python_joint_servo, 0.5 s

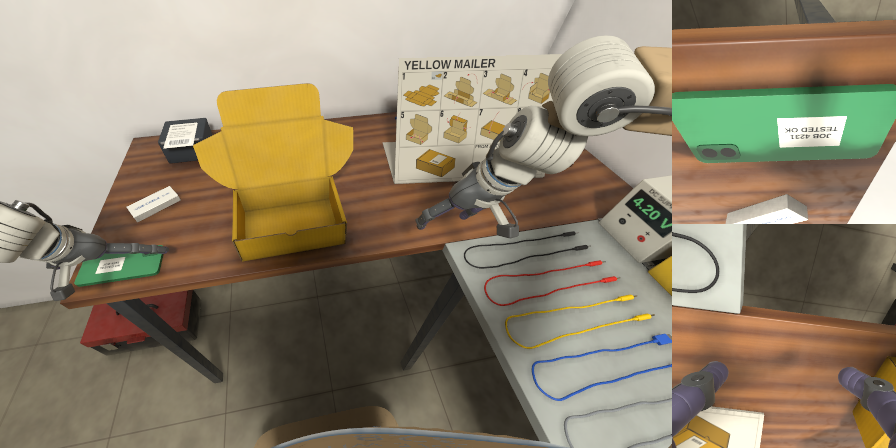R joints 102 52 -101 117 -72 -10 58, 422 -291 977, 32 10 -94, -13 99 6, 80, tips 0 -49 146, 0 48 146. L joints 87 50 -106 88 -51 -16 34, 518 371 890, 42 -1 -91, 1 100 -1, 126, tips 0 101 127, 0 -101 130. Torso joints 540. Base. Camera 95 -15 1405, 63 -12 -76, -19 -98 0
right.servo_j([1.773, 0.907, -1.765, 2.050, -1.250, -0.171, 1.009])
right.gripper.move(0.080)
right.move_thumb(0.000, -0.049, 0.146)
right.move_index(0.000, 0.048, 0.146)
left.servo_j([1.526, 0.868, -1.842, 1.532, -0.892, -0.280, 0.602])
left.gripper.move(0.126)
left.move_thumb(0.000, 0.101, 0.127)
left.move_index(0.000, -0.101, 0.130)
torso.move(0.540)
base.move(0.000, 0.000, 0.000)

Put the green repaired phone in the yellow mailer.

left.servo_j([1.525, 0.862, -1.841, 1.528, -0.893, -0.281, 0.604])
left.move_thumb(0.000, 0.100, 0.127)
left.move_index(0.000, -0.101, 0.129)
